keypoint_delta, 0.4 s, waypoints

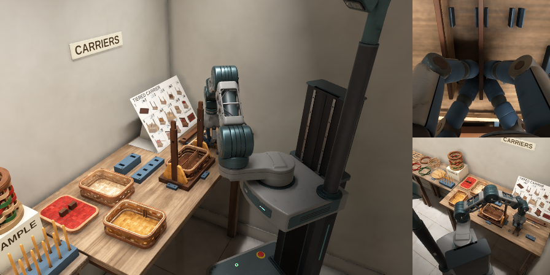R 38 805 1413, 0 100 0, -95 0 -32, 14, tips 0 -17 157, 15 0 158, 0 16 158, -15 0 158. Base. Camera 1646, 1 49 87, 100 -2 0

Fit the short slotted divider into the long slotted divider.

R500500500487500495513500504t500506497i488500494m500489495r512500494 B500500500
